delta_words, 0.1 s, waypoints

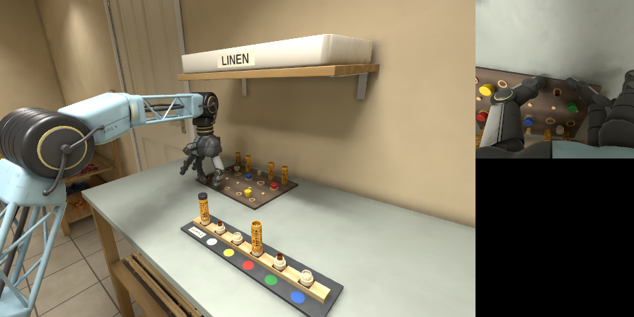R -123 371 827, 0 100 0, -76 0 65, 38, tips 0 -32 176, 30 124 157, 0 30 178, -30 124 157. Camera 416, -2 33 94, 100 5 0

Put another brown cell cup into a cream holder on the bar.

R right 17 up 10 away 35 tipaway 0 close 1t500500500i500500500m500500500r500500500
